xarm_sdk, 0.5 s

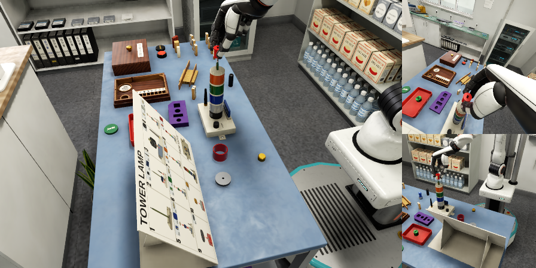R 570 -274 304, 34 -2 -94, -5 -100 1, 20, tips 22 46 177, 34 87 178, 8 87 178, -14 61 79, -31 59 72. Base. Camera 806 457 710, -16 -68 -71, -97 25 -2
arm.set_servo_cartesian([569.8, -274.5, 304.1, 179.7, -19.7, -2.6])
arm.set_gripper_position(122)
arm.move_thumb(21.7, 46.0, 176.8)
arm.move_index(34.2, 86.8, 178.3)
arm.move_middle(8.3, 86.9, 177.6)
arm.move_ring(-14.3, 61.5, 79.1)
arm.move_little(-31.3, 58.9, 72.0)
base.move(0.0, 0.0, 0.0)

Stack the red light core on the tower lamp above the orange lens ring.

arm.set_servo_cartesian([569.0, -274.0, 295.1, 179.7, -19.8, -2.7])
arm.set_gripper_position(30)
arm.move_thumb(21.7, 54.0, 174.8)
arm.move_index(33.1, 80.8, 177.3)
arm.move_middle(8.8, 84.3, 176.5)
arm.move_ring(-14.3, 61.5, 80.1)
arm.move_little(-30.3, 58.9, 73.0)
base.move(0.0, -0.1, 0.0)
